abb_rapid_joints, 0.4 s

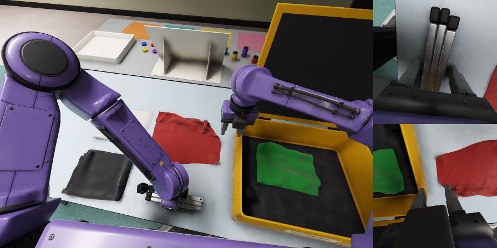R joints 92 42 92 113 -50 -114 -70, 444 -114 172, 0 0 -100, 3 100 0, 43. L joints 118 9 45 137 -85 -51 39, 243 61 15, 0 0 -100, 100 -9 0, 63. Torso joints 677. Base. Head 6 54. Camera 123 7 643, 58 6 -81, 10 -100 0
T_ROB_R: MoveAbsJ [92.1,42.2,92.3,112.6,-49.8,-113.7,-70.1], vmax, fine, tool0;
T_ROB_R: g_MoveTo 43.2;
T_ROB_L: MoveAbsJ [117.8,8.8,45.5,137.3,-85.2,-50.8,39.1], vmax, fine, tool0;
T_ROB_L: g_MoveTo 62.7;
Set_torso [676.9];
Set_base [0.0,0.0,0.0];
Set_head [5.7,54.4];

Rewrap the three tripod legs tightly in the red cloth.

T_ROB_L: MoveAbsJ [117.8,9.3,45.3,137.6,-86.0,-50.5,39.3], vmax, fine, tool0;
T_ROB_L: g_MoveTo 54.7;
